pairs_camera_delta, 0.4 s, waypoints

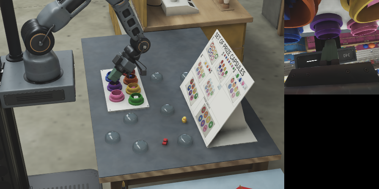R -124 -72 1999, -62 77 14, 43 48 -77, 0. Base. Camera 1084, -2 -84 -55

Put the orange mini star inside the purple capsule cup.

position x=+0 y=+16 z=+10 rotation rx=+0.1 ry=-0.1 rz=-0.1 grip=+1 | base forward=+0 left=+0 turn_left=+0.0
